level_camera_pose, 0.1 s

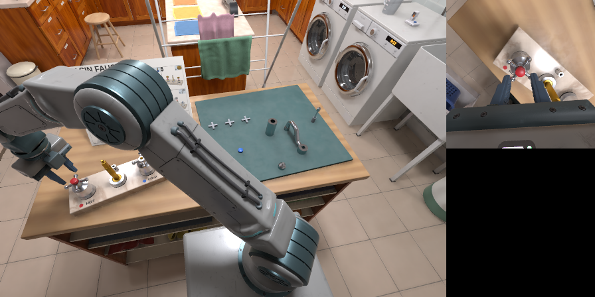R -455 530 297, -2 100 1, 34 0 94, 33. Base. Camera 681, 0 80 59, 100 0 0
R386632324498600501534500594033 B500500500

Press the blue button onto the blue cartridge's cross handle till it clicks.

R391622324498600501537500593033
